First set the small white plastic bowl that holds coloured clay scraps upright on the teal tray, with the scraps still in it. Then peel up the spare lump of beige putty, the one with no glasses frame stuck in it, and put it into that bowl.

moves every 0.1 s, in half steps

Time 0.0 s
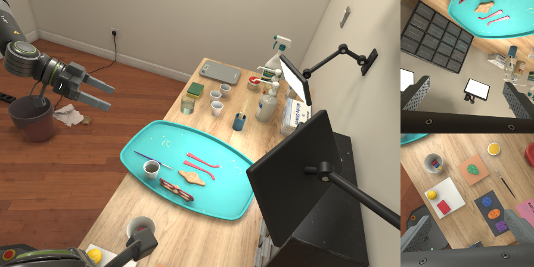C544 R484619277511596525573509432110e412598259 L456619394590543502484529594110e358575443

R496498499 L496498499
R496502499 L496502499
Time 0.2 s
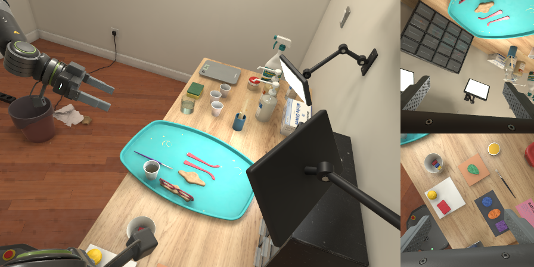C544 R484619277511596525572509432110e412598259 L456619394590543502484529594110e358575443

R496516497e502514498 L498514498e502520500
R496532497e502530498 L498530498e504536501
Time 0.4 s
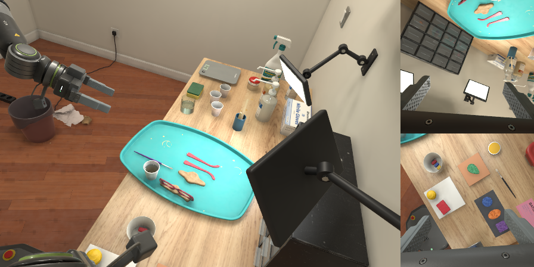C544 R484622277511596525572509432110e412600260 L456622394590543502484529594110e358577443

R498544498e502540500 L498544500e499550496
R498544500e500540500 L498546500e493554493
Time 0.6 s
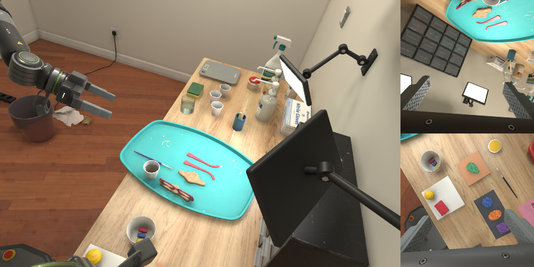C544 R484626277511596525572509432110e412604259 L456626394590544502484529594110e357582442

R496540499e500538500 L496540497e499546496
R496538499e502536500 L496538497e502542500
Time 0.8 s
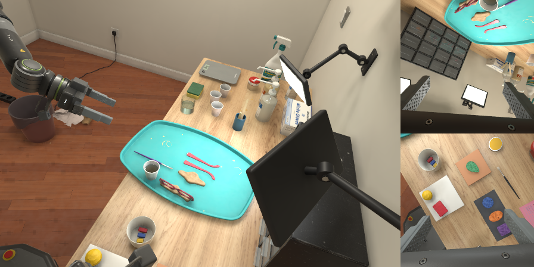C544 R484632277511596525572509432110e412609260 L456632394590543502484529594110e356588442

R498538498e502538498 L496538499e502542500
R498536498e502536498 L498536500e504538501
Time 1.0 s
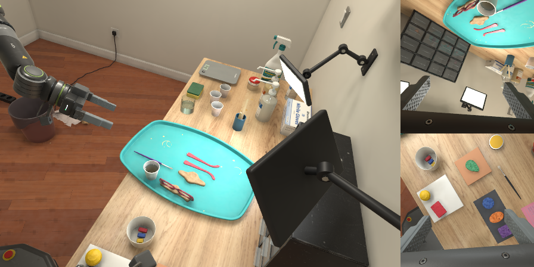C544 R484636277511596525572509432110e412613260 L456636394590543502484529594110e356592442

R498534500e502534500 L498534500e506536501
R496532499e502534500 L498532498e506534503
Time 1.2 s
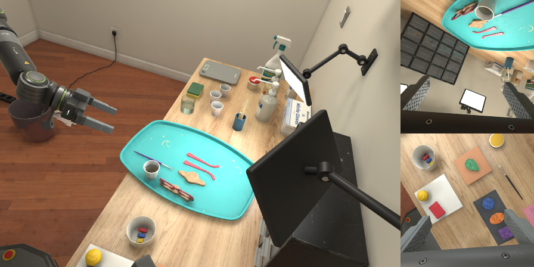C544 R484639277511596525572509432110e412617260 L457639394590543502484529594110e356596442

R496524499e506532499 L496524497e515520508
R496510497e506518499 L496510499e517504511
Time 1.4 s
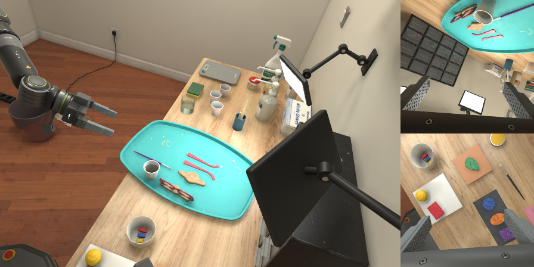C544 R484643277511596525572509432110e412621260 L456643394590543502484529594110e357599443

R498500498 Le509498506
hold
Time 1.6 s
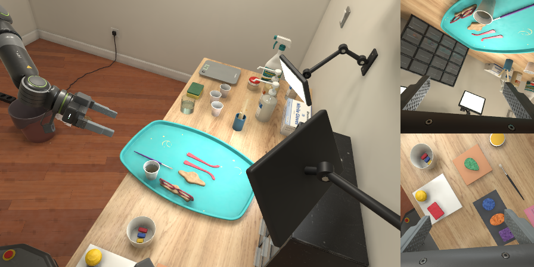C544 R484643277511596525573509432110e412622259 L457643394590543502484529594110e358598443

hold
hold
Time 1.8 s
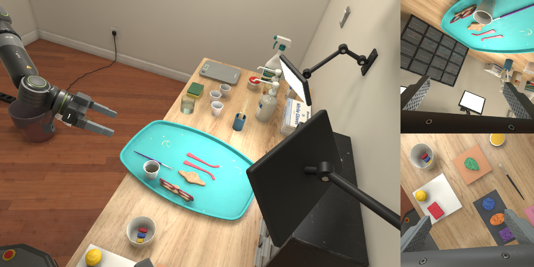C544 R484643277511596525572509432110e412622259 L456643394590543502484529594110e358598443

L502508490490490502500
L503516480477482504500
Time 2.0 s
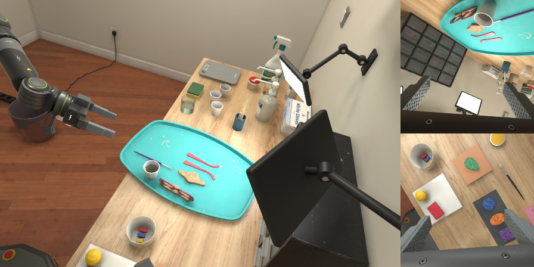C544 R484643277511596525572509432110e412622259 L457644394590544504481531593110e357602442

L504518474473478506500
L504518474473478506500
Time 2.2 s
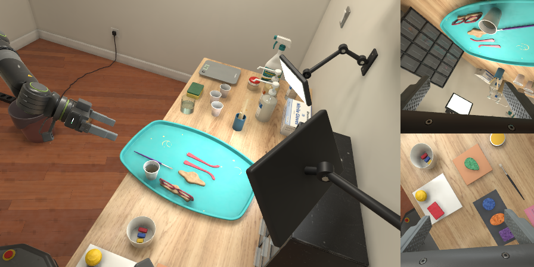C544 R484643277511596525572509432110e412622259 L458646390588547507470543585110e355612436

L504518476473480506500
L504518476473480506500
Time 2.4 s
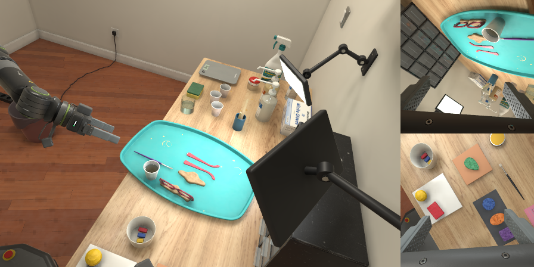C544 R484643277511596525572509432110e412622259 L458649388586550509463550578110e355621431

L504518476473478506500
L504518476473478506500
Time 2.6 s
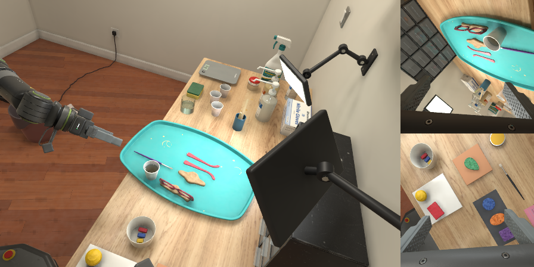C544 R484643277511596524572509432110e412622259 L459651385584553511455557569110e355628425

L504518476473478506500
L502520474473478506500
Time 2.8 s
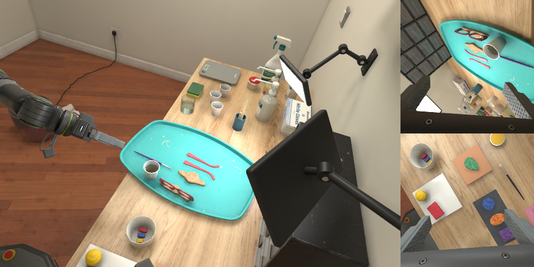C544 R484643277511596525572509432110e412622259 L460653383582556512449563558110e356634419

L502518474473480506500
L504518476473480506500
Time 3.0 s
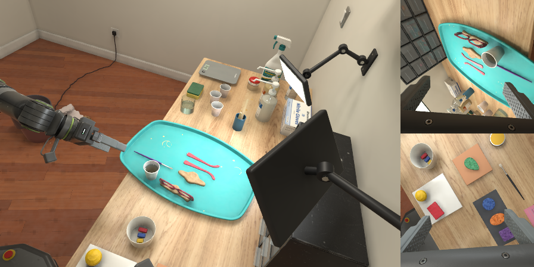C544 R484643277511596525572509432110e412622259 L460655380580559512443568547110e357639413

L504518476473478506500
L504520476473478506500
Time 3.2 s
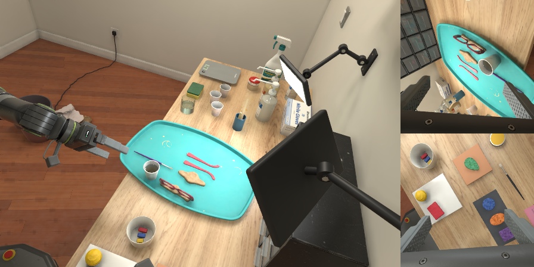C544 R484643277511596524572509432110e412622260 L461657378577562513438571534110e358643408

L504518474473478506500
L504518474473478506500
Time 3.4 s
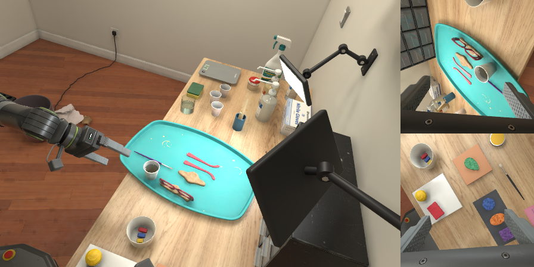C544 R484643277511596525572509432110e412622260 L462660375575565512434572521110e360647403

L502518474473478506500
L502518474473480506500
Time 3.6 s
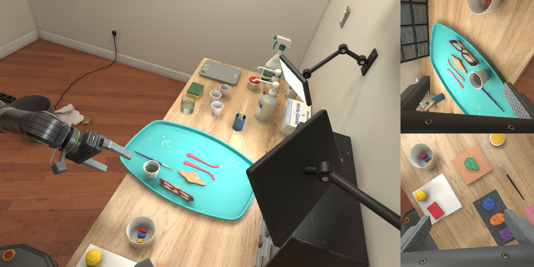C544 R484643277511596525572509432110e412622260 L462662372572568511431572508110e361649399

L504518476473480506500
L504518476473478506500
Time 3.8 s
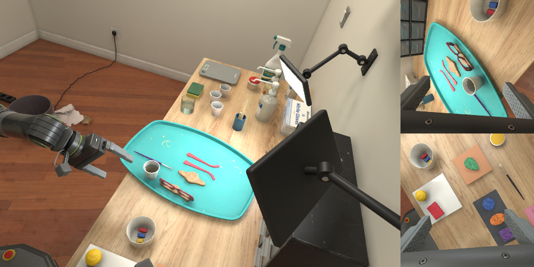C544 R484643277511596525572509432110e412622260 L463664370570571510429571495110e363651396

L504518474473478506500
L504518472473480506500
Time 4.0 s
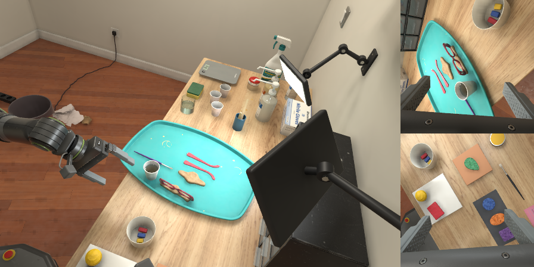C544 R484643277511596525572509432110e412622260 L464666367568573508429568481110e365652392

L502518474473480506500
L502516474473478506500
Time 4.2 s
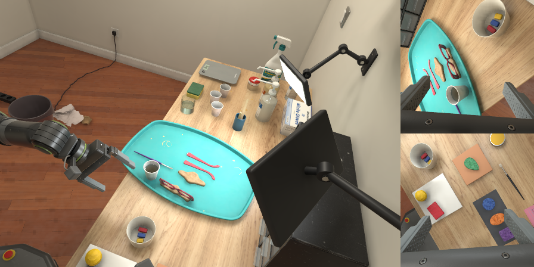C544 R484643277511596525572509432110e412622260 L464669364566575506430564468110e366653390

L504516474475478506500
L504516472473478506500
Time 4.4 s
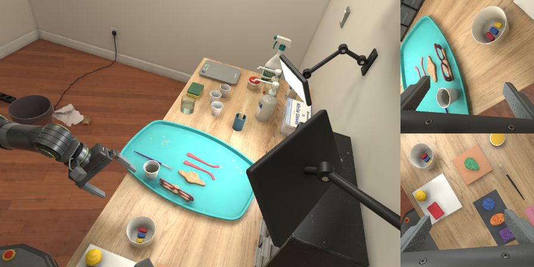C544 R484643277511596525572509432110e412622260 L465671361563577503431558456110e367655387

L504518474473478506500
L504518474473480506500
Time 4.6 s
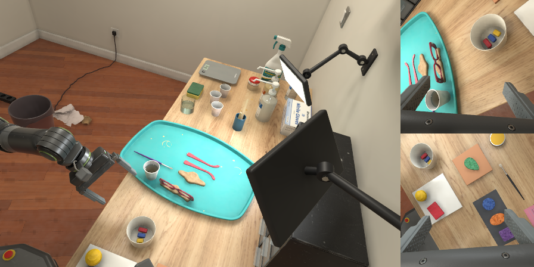C544 R484643277511596525572509432110e412622260 L466673359561579500434551445110e368655385

L504516472473480506500
L504516472473478506500
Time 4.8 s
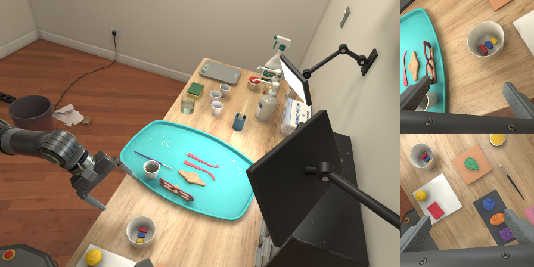C544 R484643277511596525572509432110e412622260 L467675356560580497438543434110e370656383

L504516472473478506500
L504516474473480506500
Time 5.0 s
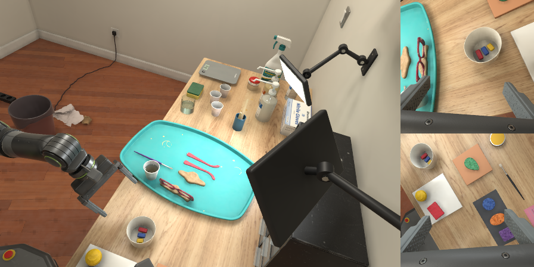C544 R484643277511596525572509432110e412622260 L467677353558581493443535425110e371656382

L504516474473480506500
L504516472473478506500
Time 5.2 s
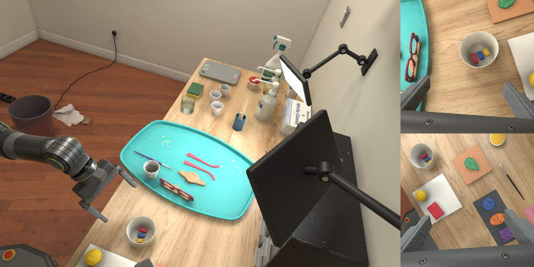C544 R484643277511596525572509432110e412622260 L468679350557581489449525418110e371656381

L504516472473478506500
L504516474473480506500
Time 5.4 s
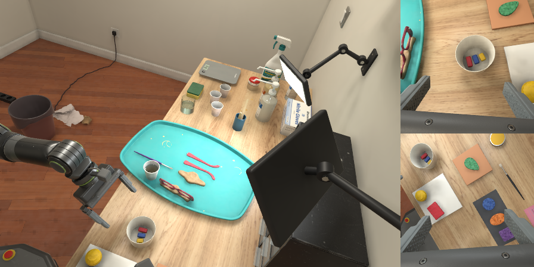C544 R484643277511596525572509432110e412622260 L469681348557581487454517413110e372657379

L504516472473480506500
L504514474475480504500
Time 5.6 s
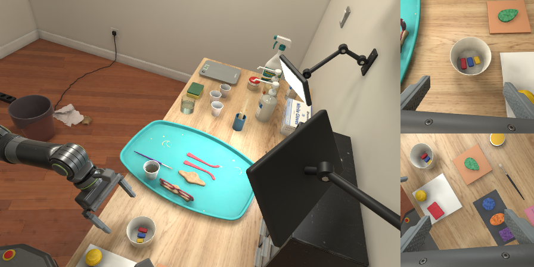C544 R484643277511596525572509432110e412622260 L470683344556581482463505407110e372657378

L502506484486488502500
L499500494496496501500
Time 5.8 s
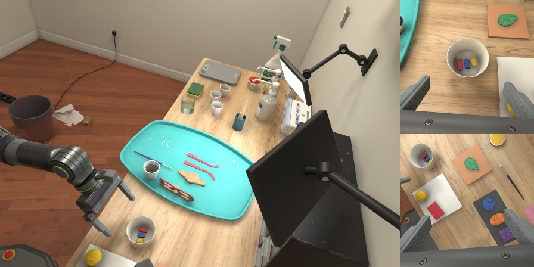C544 R484643277511596525572509432110e412622260 L470684343556580480466500406110e372657377

hold
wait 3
L496498499
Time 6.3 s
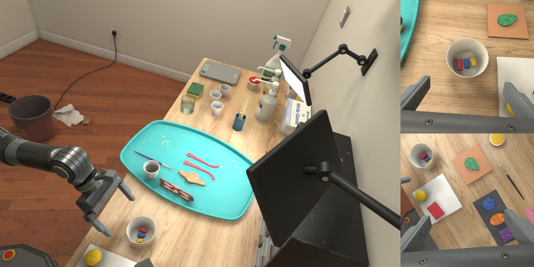C544 R484643277511596525572509432110e412622260 L470684343556581480466500406110e372657377

L496496499
hold
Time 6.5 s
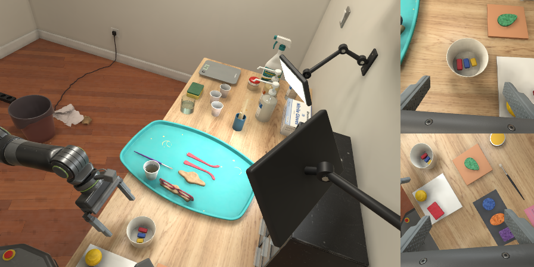C544 R484643277511596525572509432110e412622260 L470684343556581480466500406110e372657377

hold
hold
L517510493
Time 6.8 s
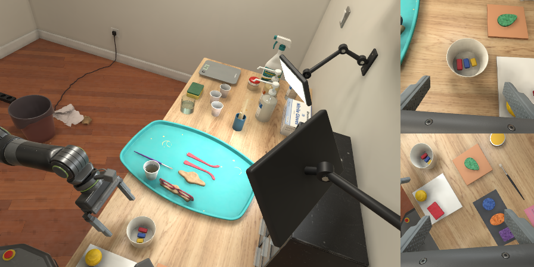C544 R484643277511596525572509432110e412622260 L470683343556581480466500406110e372657377

L537522486
L551530482
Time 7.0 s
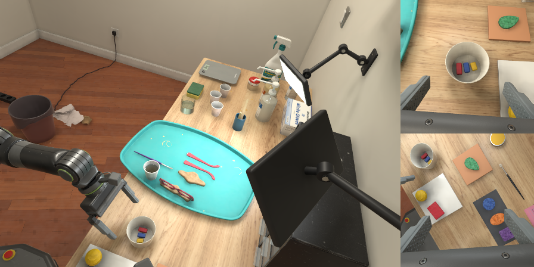C544 R484643277511596525572509432110e412622260 L473685342556581480466500406110e376658375

L556538480
L552540480
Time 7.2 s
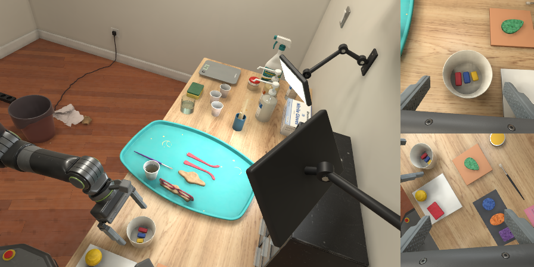C544 R484643277511596525572509432110e412622260 L481691340556581480466500406110e381658373

L541538482
L530534487
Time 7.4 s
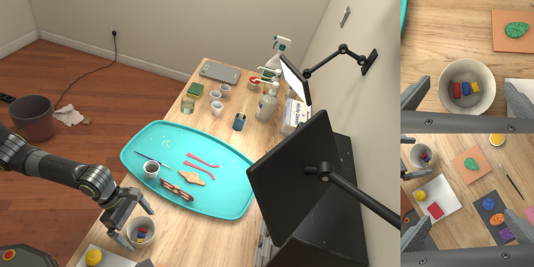C544 R484643277511596524572509432110e412622260 L486695338556581480466500406110e386657371

L524526490
L511514494
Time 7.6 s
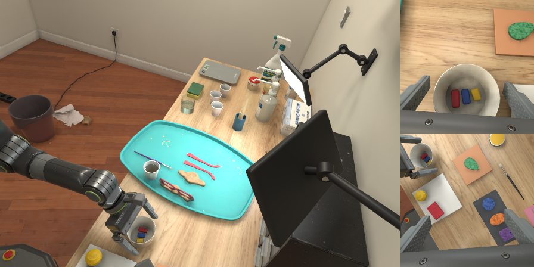C544 R484643277511596525572509432110e412622260 L489699337556581480466500406110e388657370

hold
hold
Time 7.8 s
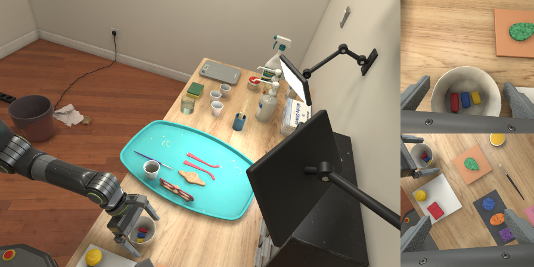C544 R484643277511596525572509432110e412622260 L489699336556581480466500406110e389657370

L498496500500500500496
L498498500
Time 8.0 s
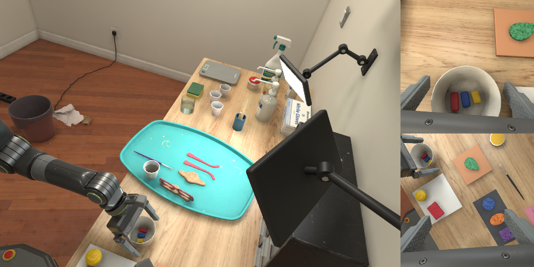C544 R484643277511596525572509432110e412622260 L489699336556581480466500406110e389657370

hold
hold
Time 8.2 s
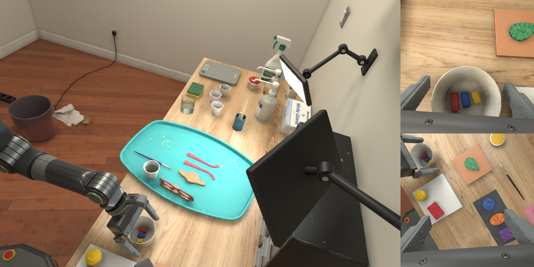C544 R484643277511596525572509432110e412622260 L489699336556581480466500406110e389657370

hold
L498498500500500498496
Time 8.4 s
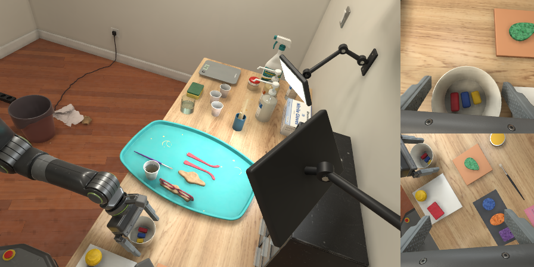C544 R484643277511596525572509432110e412622260 L489699336556581480466500406106e389657370

hold
L498498498500500500496
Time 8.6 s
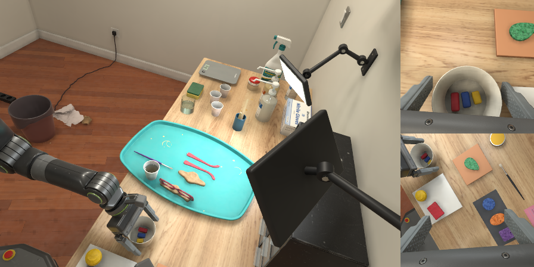C544 R484643277511596525572509432110e412622260 L489699336556580480466500406102e389657370

hold
L498496500500500500496
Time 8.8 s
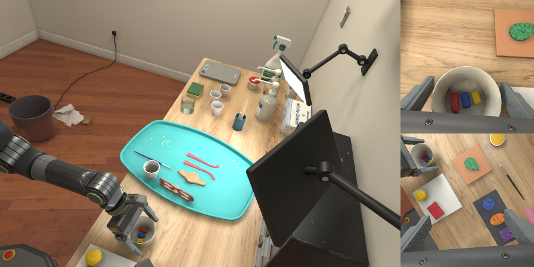C544 R484643277511596525572509432110e412622260 L490699336556581480466500406098e389657370

hold
L498498500500500500496
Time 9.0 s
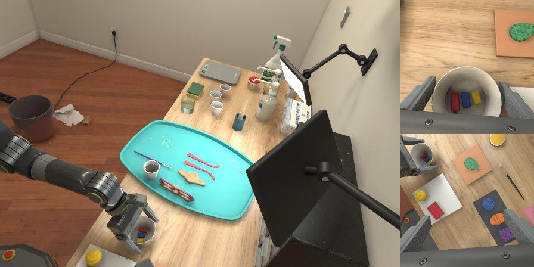C544 R484643277511596525572509432110e412622260 L490699336556581480466500406094e389657370

hold
L498498498500500500496
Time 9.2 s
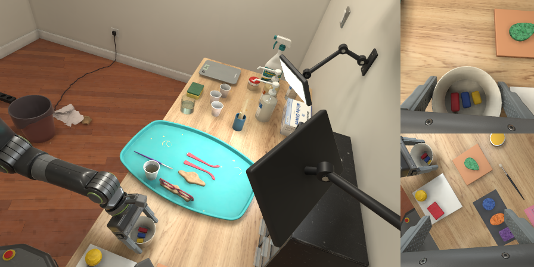C544 R484643277511596525572509432110e412622260 L490699336556581480466500406090e389657370

hold
L496498499500500500496
